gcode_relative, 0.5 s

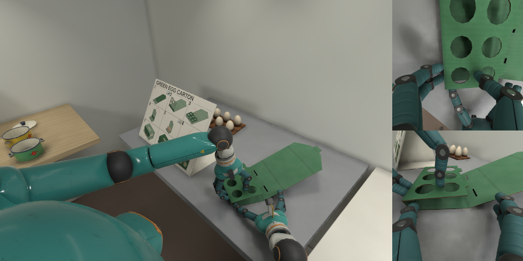R 533 -182 24, 85 43 -31, 49 -86 14, 126, tips 0 -79 144, 12 74 147, -12 74 146. L 533 -97 40, 13 -17 -98, 54 -81 21, 53, tips 0 38 146, 12 -33 147, -12 -32 147. Base. Camera -14 -229 644, 76 36 -54, 40 -92 -6

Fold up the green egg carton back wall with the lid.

T1 G91 G1 X-11.2 Y-49.6 Z16.4 A0.7 B1.2 C-3.1 S126.1
T1 M100 (thumb) 0.0 5.1 2.4
T2 G91 G1 X9.8 Y3.2 Z0.6 A0.0 B0.0 C0.0 S54.8
T2 M100 (index) 0.0 -1.5 0.0
T2 M100 (middle) 0.0 -1.8 0.0
